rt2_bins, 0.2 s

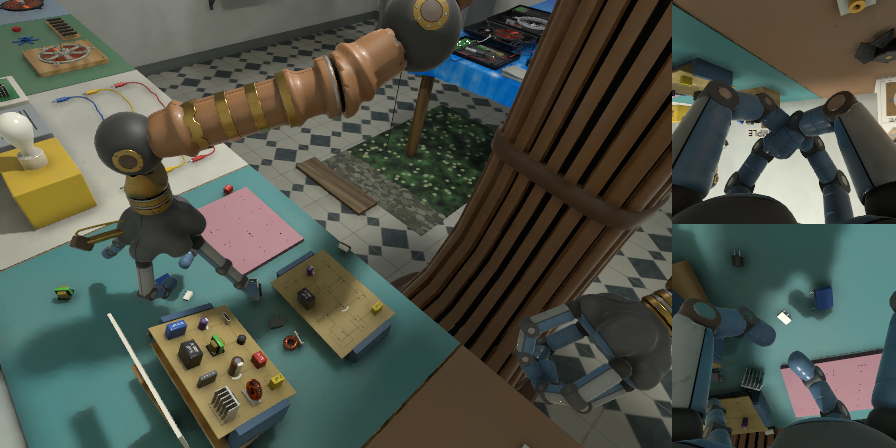R 738 -192 69, -1 -1 -100, -74 -68 1, 26, tips 0 -25 161, 142 0 161, 0 20 160, -141 0 162. L 394 275 133, 72 -26 -64, -18 82 -54, 0, tips 0 -3 134, 8 6 151, -3 -6 152, -7 7 151. Base. Camera 765 310 652, -42 -57 -70, -84 54 6

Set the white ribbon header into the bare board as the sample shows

0 128 128 113 128 128 128 215 128 124 132 131 128 125 128 138 134 125 128 125 127 128 128 128 128 128 255 128 129 128 128 128 128 128 128 128 128 128 128 128 128 128
